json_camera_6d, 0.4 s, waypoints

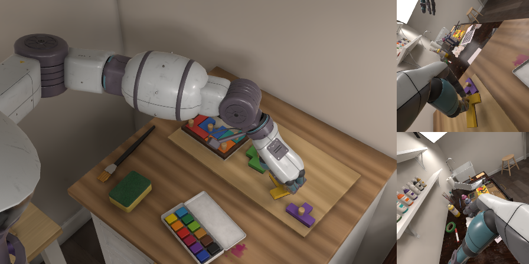R 471 311 791, 64 -9 76, 59 70 -41, 119, tips 21 -14 152, 30 130 154, 6 130 155. L 209 121 1237, 25 48 84, -67 -54 51, 0, tips 21 -43 153, 25 -73 155, 9 -54 84. Base. Camera 1082, -1 -67 -74
{"right": {"position": [0.471, 0.311, 0.791], "rotation": [0.499, -0.709, -0.498, 0.586, 0.700, -0.409], "gripper": 0.119, "thumb": [0.021, -0.014, 0.152], "index": [0.030, 0.130, 0.154], "middle": [0.006, 0.130, 0.155]}, "left": {"position": [0.209, 0.121, 1.237], "rotation": [-0.699, 0.692, -0.180, -0.668, -0.543, 0.508], "gripper": 0.000, "thumb": [0.021, -0.043, 0.153], "index": [0.025, -0.073, 0.155], "middle": [0.009, -0.054, 0.084]}, "base": [0.000, 0.000, 0.000]}

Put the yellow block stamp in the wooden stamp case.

{"right": {"position": [0.471, 0.311, 0.791], "rotation": [0.500, -0.709, -0.498, 0.586, 0.700, -0.409], "gripper": 0.119, "thumb": [0.021, -0.014, 0.152], "index": [0.030, 0.130, 0.154], "middle": [0.006, 0.130, 0.155]}, "left": {"position": [0.209, 0.111, 1.226], "rotation": [-0.700, 0.691, -0.180, -0.668, -0.544, 0.508], "gripper": 0.000, "thumb": [0.022, -0.052, 0.150], "index": [0.026, -0.064, 0.152], "middle": [0.009, -0.055, 0.080]}, "base": [0.000, 0.000, 0.000]}
